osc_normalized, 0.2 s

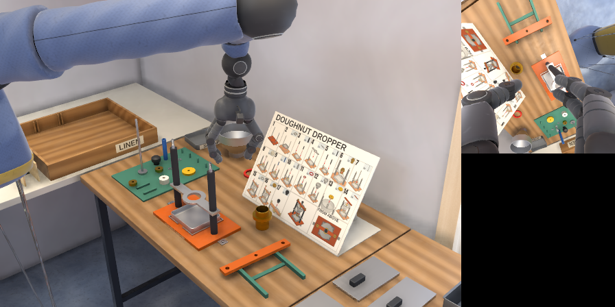R 654 -320 276, -5 5 -100, -81 58 7, 61, tips 0 -43 176, 15 41 178, -15 41 178. Base. Camera -269 -1366 1036, 58 66 -48, 74 -67 -3

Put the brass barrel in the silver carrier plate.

[0.146, -0.075, -0.214, -0.006, -0.004, 0.001, 0.19, 0.000, 0.000, 0.000, 0.000, 0.000, 0.000, 0.000, 0.000, 0.000, 0.000, 0.000, 0.000]
